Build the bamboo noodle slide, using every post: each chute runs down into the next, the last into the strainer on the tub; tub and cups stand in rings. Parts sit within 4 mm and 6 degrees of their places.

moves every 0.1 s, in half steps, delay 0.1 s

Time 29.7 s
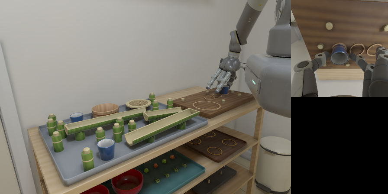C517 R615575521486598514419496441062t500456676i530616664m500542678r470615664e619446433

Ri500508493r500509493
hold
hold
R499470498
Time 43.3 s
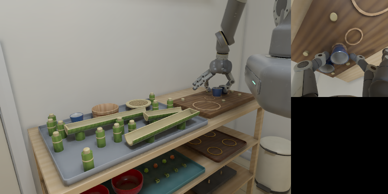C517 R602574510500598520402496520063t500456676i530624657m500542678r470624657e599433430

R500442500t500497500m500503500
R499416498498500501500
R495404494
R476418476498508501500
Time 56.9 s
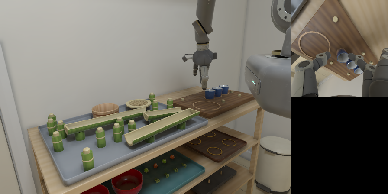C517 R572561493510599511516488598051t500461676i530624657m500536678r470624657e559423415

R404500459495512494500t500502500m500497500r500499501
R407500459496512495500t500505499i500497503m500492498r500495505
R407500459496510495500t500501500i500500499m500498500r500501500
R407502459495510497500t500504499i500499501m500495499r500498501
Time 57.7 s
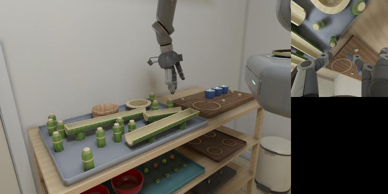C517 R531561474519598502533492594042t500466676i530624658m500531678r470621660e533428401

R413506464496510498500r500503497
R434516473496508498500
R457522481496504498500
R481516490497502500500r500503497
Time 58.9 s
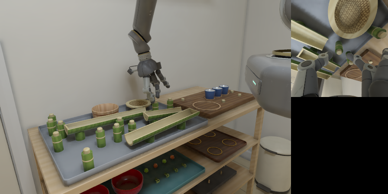C517 R512572466521598496540495592043t500466676i530625657m500532678r470622659e523439401

R502526499
hold
hold
Rt500505500m500496501r500503497
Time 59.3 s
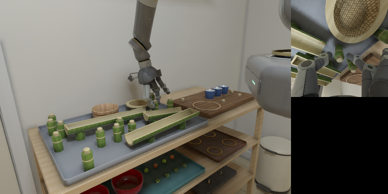C517 R512577466521598496540495592043t500466676i530625657m500532678r470622659e522441402

Rt500512500m500489501
Rt500504499i500499501m500496499r500502498
Rt500503500i500500499m500497500r500503497
Rt500502499i500499500m500497499
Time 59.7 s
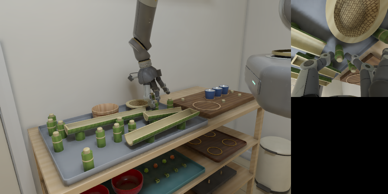C517 R512577466521598496540495592029t500472676i530624657m500525678r470621660e522441402

Rt500507498i500497502m500490497r500502498
Rt500503500i500501500m500497500r500504497
Rt500502499i500501500m500497499
Rt500506498i500496504m500490497r500500499
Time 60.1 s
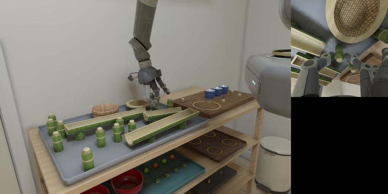C517 R512577466521598496540495592026t500474676i530624657m500524678r470622659e522441402

Rt500510497i500493506m500483494r500493505
Rt500510497i500493506m500483494r500492506
Rt500511496i500492506r500492506
Ri500492506r500492505
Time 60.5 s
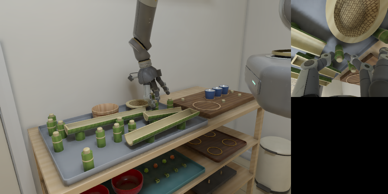C517 R512577466521598496540495592024t500475675i530618663m500522677r470616663e522441402

Ri500492506r500492505
Rt500511497i500492505m500483494r500492505
R500494500i500495503r500493504
R501470502r500493504
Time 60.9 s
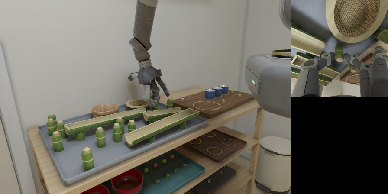C517 R512577466521598496540495592024t500475675i530607671m500522677r470607670e522440402

R504440505i500496502r500493504
R517416514500496500500
R535410525500492500500i500495503r500494503
R555426542500490500500i500495502r500495503
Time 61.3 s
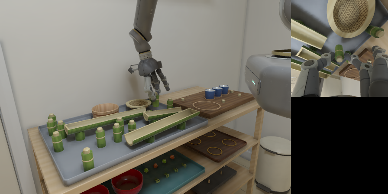C517 R515562468521598497538494592024t500475675i530603673m500522677r470599674e528430398

R571446555499486498500
R581472563499484498500
R585490567500484500500i500496502
R587498567500482500500
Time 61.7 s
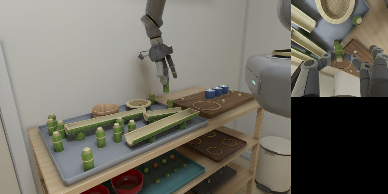C517 R531553481521598500528495596024t500475675i530598675m500522677r470595676e537427405

R588498564502482499500
R588500564502484499500
R586500566500484500500
R586500566500482500500
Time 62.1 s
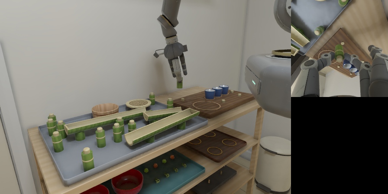C517 R550552496521598502514495599024t500475675i530595676m500522677r470595676e547429415

R587500567502482499500
R587498567502482499500
R586500566501482502500
R586500566501482502500
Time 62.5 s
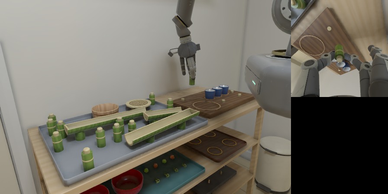C517 R570552511521598505500495600024t500475675i530595677m500522677r470595676e557434424

R588498564502484499500
R586498566503484500500
R586500566503482500500
R587500567502482499500
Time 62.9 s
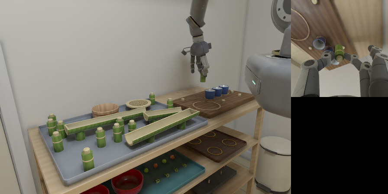C517 R589552526520598508487495599024t500475675i530595677m500522677r470595676e570441433

R585504567502482499500
R581514563501484502500
R575524556501486502500
R559536544503488500500
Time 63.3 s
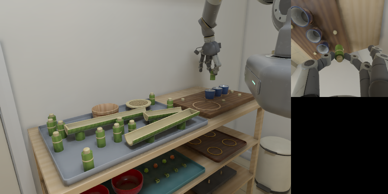C517 R607555540518598510474495596024t500475675i530595677m500522677r470595676e583455442

R539546530503492500500
R520548517503496500500
R508546509502498499500
R503528503
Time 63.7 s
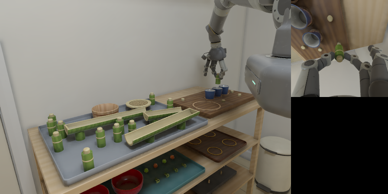C517 R615564546518598511469495595024t500475675i530595677m500522677r470595676e588466446

R500510500
hold
hold
R500502500
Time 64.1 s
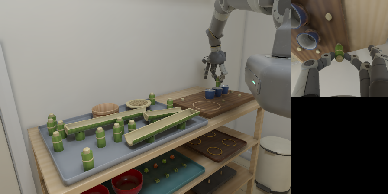C517 R616567546518598511469495595024t500475675i530595677m500522677r470595676e588467446

R500506500
R500508500498500501500
R500508500
R500508500
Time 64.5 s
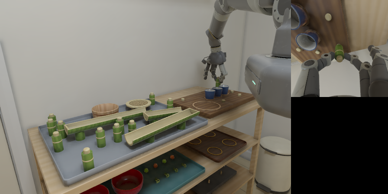C517 R616569546518598511469495595024t500475675i530595677m500522677r470595676e589469446

R499508498
R499508498
R500508500
R500508500
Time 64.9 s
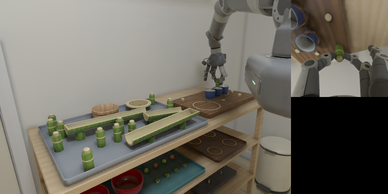C517 R615570546518598511469495595024t500475675i530595677m500522677r470595676e589470447

R500508500
R500506500
R500504500
hold
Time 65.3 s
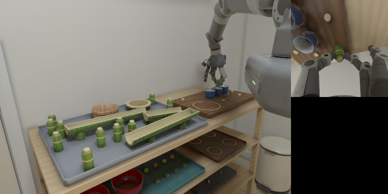C517 R615572546518598511469495595024t500475675i530595677m500522677r470595676e589471447

hold
Rt500506498m500492497
Rt500501500m500499500
Rt500498500m500501500
Rt500497500m500502500
Rt500496500m500503500
Rt500494500i500509496m500506500r500509496
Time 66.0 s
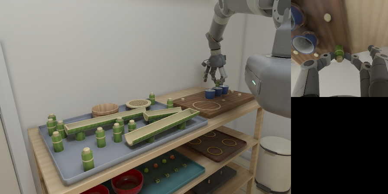C517 R615572546518598511469495595029t500472676i530595677m500525678r470595676e589471447

Ri500517491r500517491
Ri500517490m500504500r500521487
Ri500514491r500518487
Ri500512491r500512491
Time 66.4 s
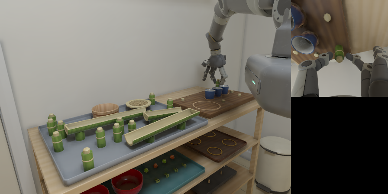C517 R615572546518598511469495595039t500467676i530611668m500530678r470613666e589471447

Ri500510491r500508493
Ri500507494
Ri500505496r500502498
Rr500503497
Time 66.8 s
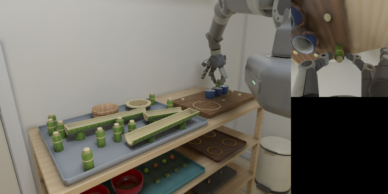C517 R615572546518598511469495595040t500467676i530623658m500531678r470620661e589471447

Rr500503497
R500484500r500505496
R500456500r500503497
R488438489t500498500i500501499m500502500
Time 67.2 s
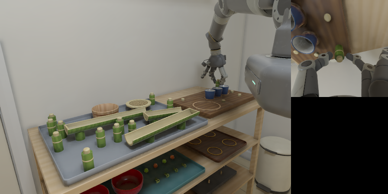C517 R615570546518598511469495595040t500467676i530624658m500531678r470621661e589468446

R467434471500504500500r500505496
R447450454500508500500r500505496
R430476441500510500500
R423496432499512498500r500503497
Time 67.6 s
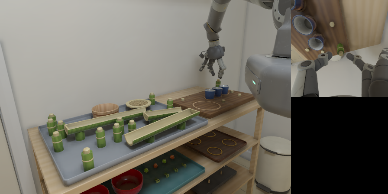C517 R607558539518598511472494596044t500465676i530623658m500532678r470623659e580450440

R421500431499512498500i500502498
R423498432497510500500
R421498433498510501500
R421500433500512500500
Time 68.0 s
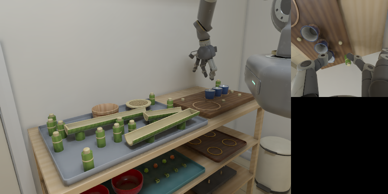C517 R590557524519598510480494598044t500465676i530623659m500533678r470625657e567438431

R420500432499512498500
R420500432497512500500
R423500432498512501500
R423500432498510501500
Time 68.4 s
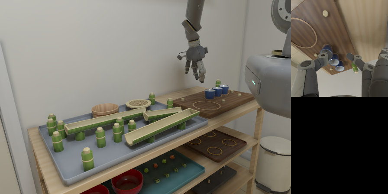C517 R572558509520598508490494599044t500465676i530623659m500533678r470625657e556431422

R420500432499510498500
R421500433499512498500
R421502433497512500500
R423500432498510501500
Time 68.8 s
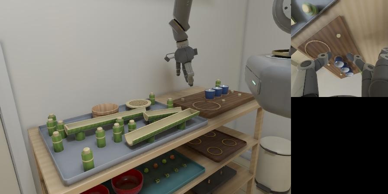C517 R554558493521598507499494600044t500465676i530623659m500533678r470625657e546427412

R421500431500510500500
R421504433499510498500
R424512436499510498500
R442526452498508501500
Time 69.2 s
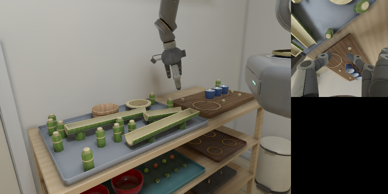C517 R537558478521598505506494600044t500465676i530623659m500533678r470625657e537425402

R468538472498504501500
R488534489
R497518497500502500500
hold
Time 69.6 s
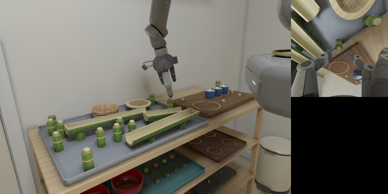C517 R531565473521598504509494599044t500465676i530623659m500533678r470625657e533428402

hold
hold
hold
R500524500
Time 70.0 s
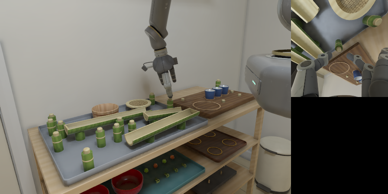C517 R531565473521598504510494599044t500465676i530623659m500533678r470625657e533428402

R500548500
R498556501
R498546501
R499526498
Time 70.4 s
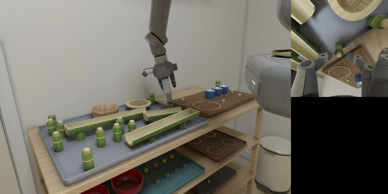C517 R530575473522598504510494599044t500465676i530623659m500533678r470625657e530435406

R500508497
R500500500
Rt500504500i500502498m500496500
Rt500512500m500488500
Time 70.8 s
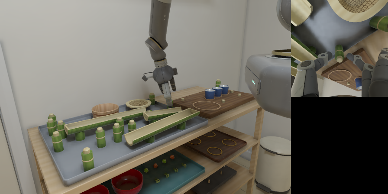C517 R530577473521598504510494599044t500465676i530623659m500532678r470625657e530435406

Rt500508500m500492500
Rt500504499i500502498m500495499r500498501
Rt500501500m500499500r500500501
Rt500504499i500502498m500493498r500499501
Rt500509498i500499501m500487496r500496504
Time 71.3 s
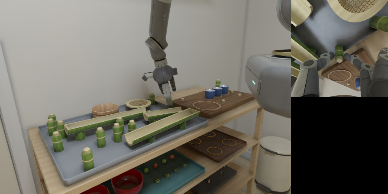C517 R530577473521598504510494599028t500473676i530621660m500524678r470624657e530435406

Rt500512496i500495504m500482494r500493506
Ri500492506m500484494r500492506
Ri500492506m500483494r500492506
Ri500492506r500492506
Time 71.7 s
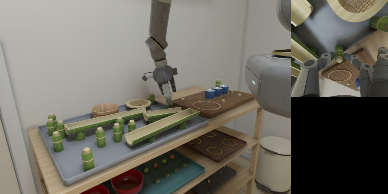C517 R530577473521598504510494599024t500474675i530615665m500522677r470616664e530435406

Ri500492505r500492505
Ri500495503r500492505
R500494500r500492505
R500470500i500495502r500492505
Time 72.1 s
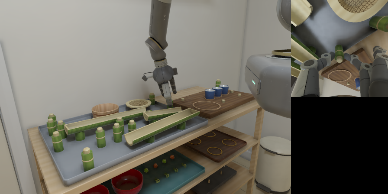C517 R530577473521598504510494599024t500474675i530606671m500522677r470607670e530435406

R503440500i500495503r500492504
R508414503i500494503
R519404510i500494503r500496502
R548422525i500496502r500497501
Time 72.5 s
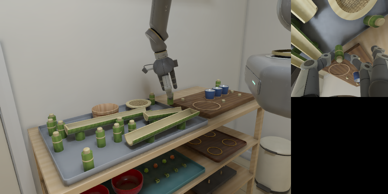C517 R532562474521598505510493599024t500474675i530600674m500522677r470598675e536425400

R574450539497500500500i500497501r500497501
R589476550
R594492554i500497501
R595500552
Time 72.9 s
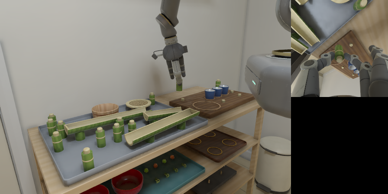C517 R545552481521598504510494599024t500474675i530596676m500522677r470594676e543422403

R595500552
R595500552
R595500552502500499500
R594500551
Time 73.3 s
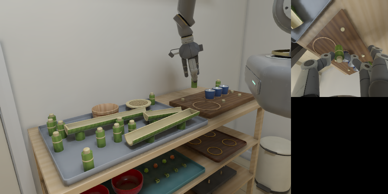C517 R569553494521598503510495599024t500474675i530595676m500522677r470594676e554425415

R595498552
R595498552
R595500552
R595500552
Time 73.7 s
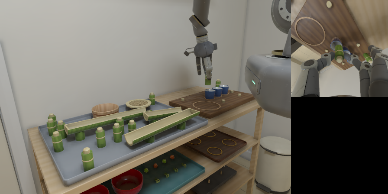C517 R591552506521598503510495599024t500474675i530595676m500522677r470594676e564430424

R594500551
R594500551
R594500551
R591508551
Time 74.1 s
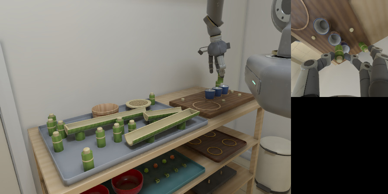C517 R612553518521598503510495599024t500474675i530595676m500522677r470594676e577438433

R585520546
R564538534
R538550523
R518554511
